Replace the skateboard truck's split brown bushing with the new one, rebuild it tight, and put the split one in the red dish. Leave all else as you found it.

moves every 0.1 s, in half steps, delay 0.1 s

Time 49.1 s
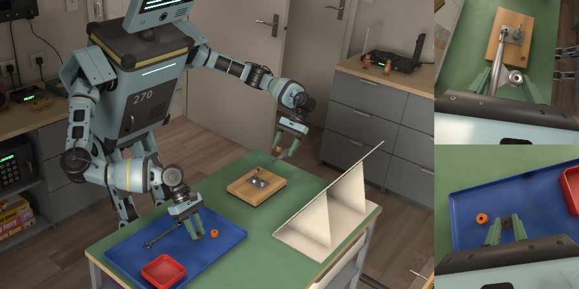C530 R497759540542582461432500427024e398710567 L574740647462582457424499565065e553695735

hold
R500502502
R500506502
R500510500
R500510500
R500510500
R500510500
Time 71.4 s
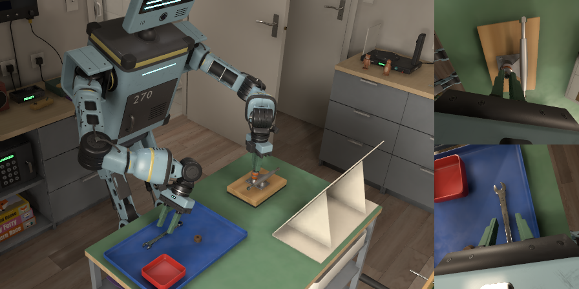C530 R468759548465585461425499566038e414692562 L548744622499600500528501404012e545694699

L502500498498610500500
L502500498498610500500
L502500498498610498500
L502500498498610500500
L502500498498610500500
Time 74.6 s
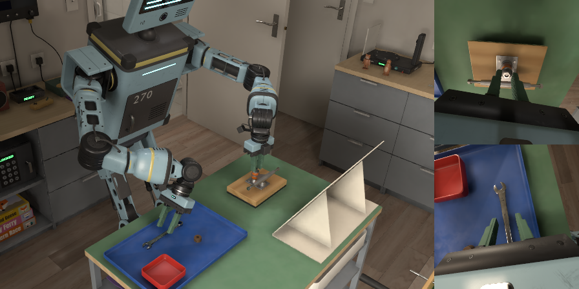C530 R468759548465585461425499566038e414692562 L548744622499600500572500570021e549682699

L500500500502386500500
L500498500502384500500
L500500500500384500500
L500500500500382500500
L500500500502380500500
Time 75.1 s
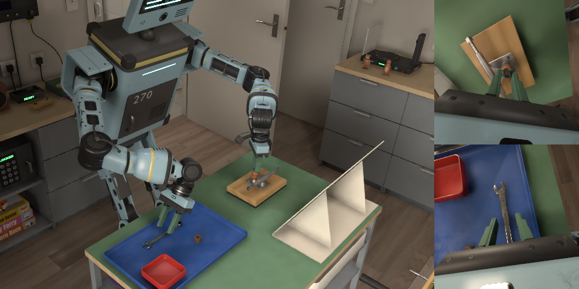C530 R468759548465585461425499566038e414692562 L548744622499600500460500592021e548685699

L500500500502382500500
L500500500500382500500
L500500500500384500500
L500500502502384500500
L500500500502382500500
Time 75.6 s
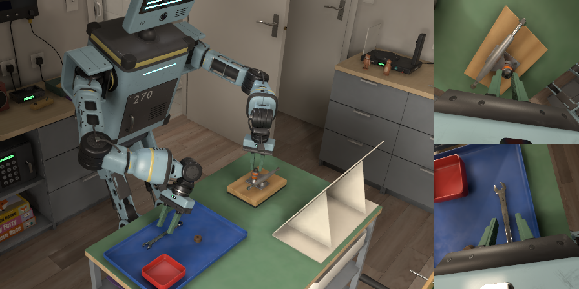C530 R468759548465585461425499566038e414692562 L548744622499600500400499505021e547688699

L500500500500382500500
L498500500500382500500
L500500500502382500500
L500500500502382500500
L500502500502382500500
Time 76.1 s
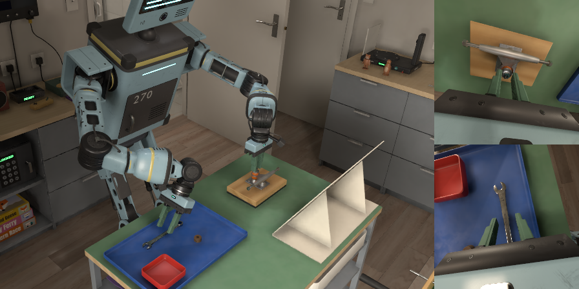C530 R468759548465585461425499566038e414692562 L548744622499600500453500412021e546691699

L500500500502382500500
L500500500502382500500
L500500500502382500500
L500500500500384500500
L500500500500388500500
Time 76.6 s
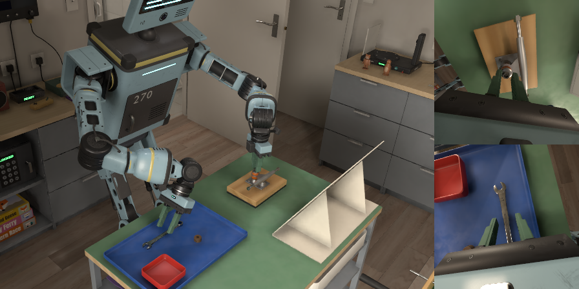C530 R468759548465585461425499566038e414692562 L548744622499600500559500419021e545695699

L500500502502428500500
L500500500502472500500
hold
hold
L500500500500536500485
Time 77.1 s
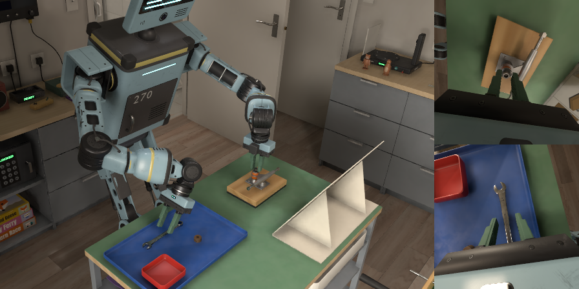C530 R468759548465585461425499566038e414692562 L548744622499600500582501443021e544696698

L500500500498570500500
L500500500498590500500
L502500498498602500500
L500498498498608500500
L500498498498610500500
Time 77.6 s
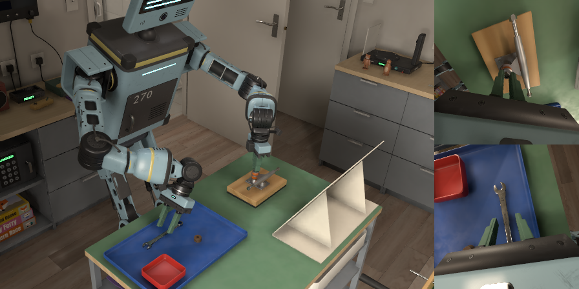C530 R468759548465585461425499566038e414692562 L548744622499600500511500401012e546693699

L500498498498608500500
L500498498498608500500
L500498498498610500500
L500498500498608500500
L500498500498608500500
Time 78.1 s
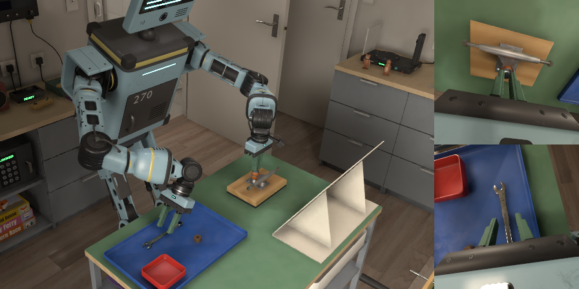C530 R468759548465585461425499566038e414692562 L548744622499600501420500440012e547689699

L500498500498608500500
L500498500498608500500
L502498500498608500500
L502498500498610500500
L502498498498608500500
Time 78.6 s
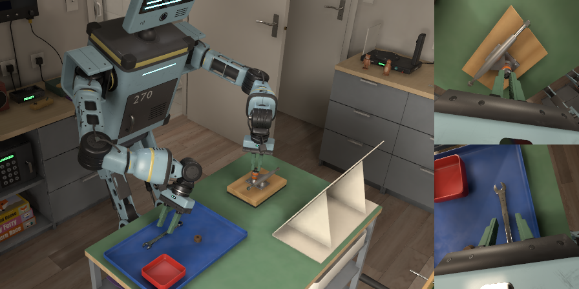C530 R468759548465585461425499566038e414692562 L548744622499600500404499528012e548687699

L502498498498606500500
L502498498498608500500
L502498498498610500500
L502498498498608500500
L502498498498608498500
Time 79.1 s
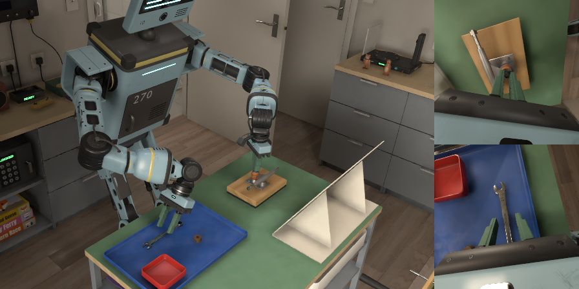C530 R468759548465585461425499566038e414692562 L548744622499600500485499599012e548684699

L502498498498608498500
L502498498498608500500
L502498498498608500500
L502498498498608500500
L502498496498602500500
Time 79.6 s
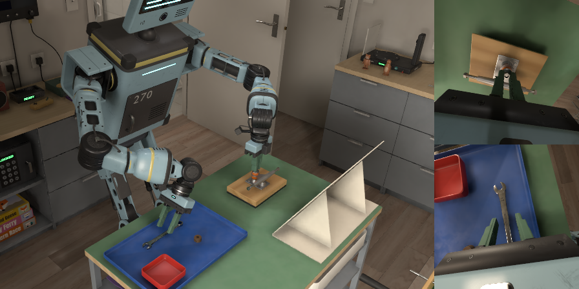C530 R468759548465585461425499566038e414692562 L548744622499600501577500564012e549682699

L502498496498562500500
hold
L502498496498502498500
hold
hold
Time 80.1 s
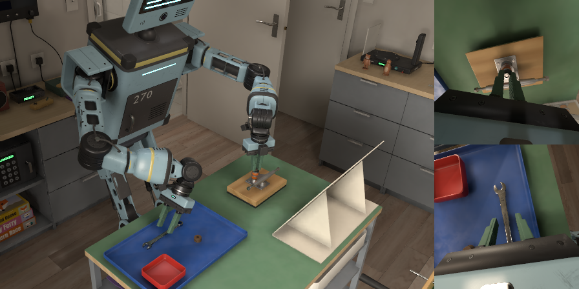C530 R468759548465585461425499566038e414692562 L548744622499600501592500540012e549681699

L500500500500500500500
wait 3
L500500498500464500510
L502498496500428500509
L502498496500406500500
L500500500500394500500
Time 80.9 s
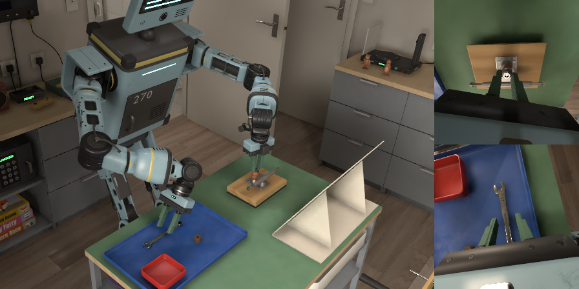C530 R468759548465585461425499566038e414692562 L548744622499600500572500569021e549682698

L500502502500388500500
L500500500502384500500
L500500500502384500500
L500500500500382500500
L500502500500382500500
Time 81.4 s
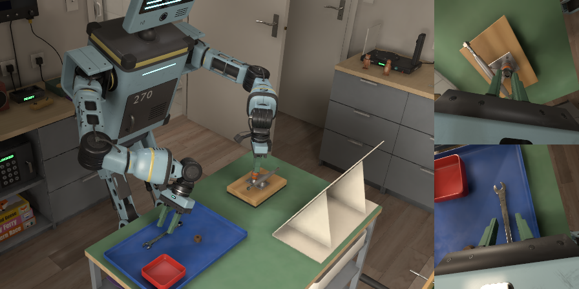C530 R468759548465585461425499566038e414692562 L548744622499600500473500596021e548684699

L500500500502382500500
L500500500502384500500
L500500500500382500500
L498500500500382500500
L500500500502382500500
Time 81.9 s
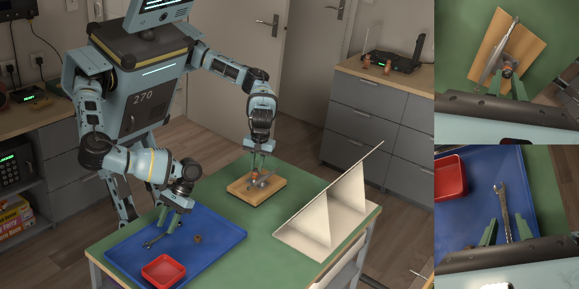C530 R468759548465585461425499566038e414692562 L548744622499600500401499517021e548687699

L500500500502382500500
L500502500500382500500
L500502500500382500500
L502500502502384500500
L500500500502384500500
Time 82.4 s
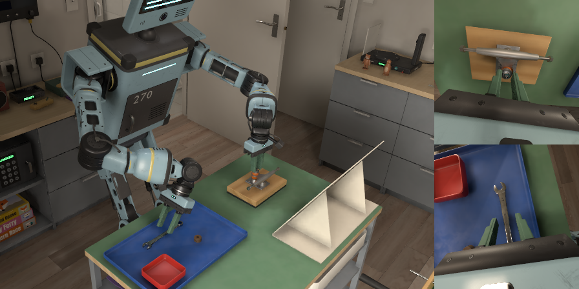C530 R468759548465585461425499566038e414692562 L548744622499600500442499419021e547691699

L500500500502382500500
L500500500502382500500
L500500500500382500500
L498502500502382500500
L500500500502388500500
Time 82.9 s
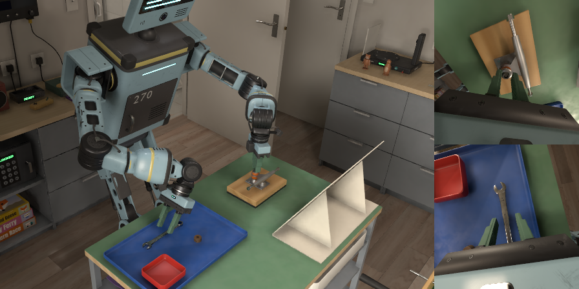C530 R468759548465585461425499566038e414692562 L548744622499600500548500412021e545695699

L500500500500428500500
L500500500500474500500
L500500500500496500500
hold
L500500500500504500485
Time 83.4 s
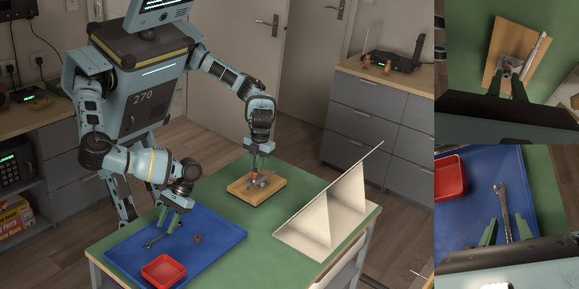C530 R468759548465585461425499566038e414692562 L548744622499600500581501441021e544696699

L500500500500530500500
L500500500500564500500
L502500500498592500500
L502500500498610500500
L502500498498616500500
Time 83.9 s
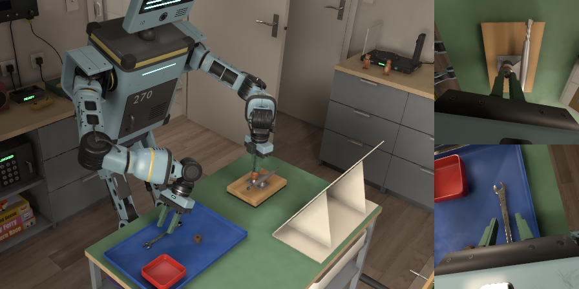C530 R468759548465585461425499566038e414692562 L548745622499600500539500408012e545693699

L502500498498618500500
L502500498498618498500
L502500498498616498500
L502500498498618500500
L502500498498618500500
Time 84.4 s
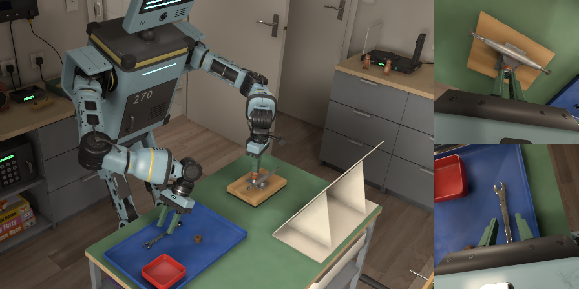C530 R468759548465585461425499566038e414692562 L548745622499600501443500418012e547690699

L502500498496618500500
L502500498496618500500
L502500498498616500500
L502500498498618500500
L502500498498618500500
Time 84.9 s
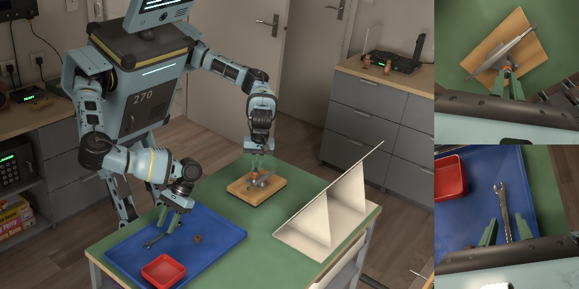C530 R468759548465585461425499566038e414692562 L548745622499600501401499516012e548687699

L502500498498618500500
L500500498498618500500
L500500498498616500500
L500500498498618500500
L500500498498618500500
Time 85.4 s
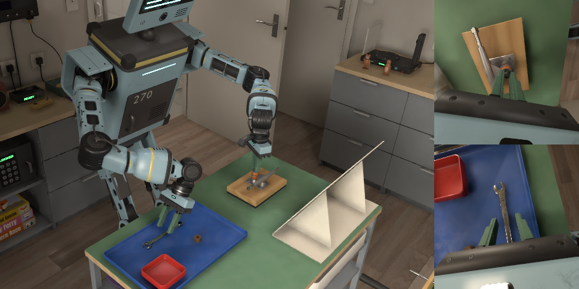C530 R468759548465585461425499566038e414692562 L548745622499600501482499598012e548684699

L500500498498618500500
L500498498498618500500
L500498498498616500500
L500498498498612500500
L500498498498574500500
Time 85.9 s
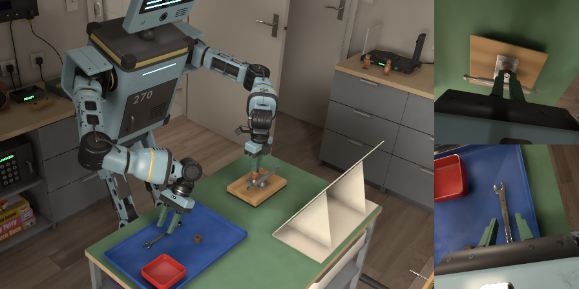C530 R468759548465585461425499566038e414692562 L548745622499600501580500560012e549682698

L502498498498528500500
hold
hold
L500500500500500500500
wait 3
L500500498500466500510
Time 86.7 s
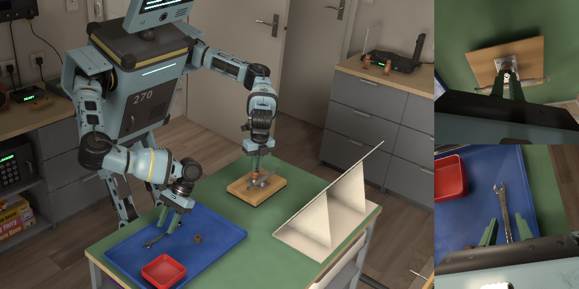C530 R468759548465585461425499566038e414692562 L548745622499600500592500540012e549681699

L502498498500430500509
L500500498500406500500
L500502500500392500500
L500500500502386500500
L500498502502386500500
